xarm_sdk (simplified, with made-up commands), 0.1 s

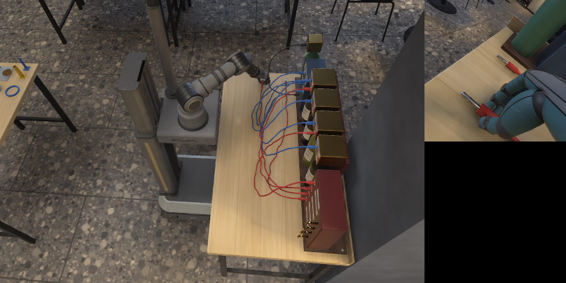R 406 413 13, 1 18 -98, 100 -2 1, 9, tips 13 27 104, 17 49 105, 3 49 104. Base. Camera 296 -903 1476, -9 52 -85, 100 8 -5
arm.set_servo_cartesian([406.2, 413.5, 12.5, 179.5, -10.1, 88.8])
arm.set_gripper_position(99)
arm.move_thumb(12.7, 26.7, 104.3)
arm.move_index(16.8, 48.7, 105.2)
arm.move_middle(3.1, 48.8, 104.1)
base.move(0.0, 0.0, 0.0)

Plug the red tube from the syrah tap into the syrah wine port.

arm.set_servo_cartesian([404.4, 413.2, 9.9, 179.8, -10.1, 88.8])
arm.set_gripper_position(0)
arm.move_thumb(14.8, 45.3, 97.6)
arm.move_index(16.6, 35.1, 99.4)
arm.move_middle(3.3, 43.5, 102.4)
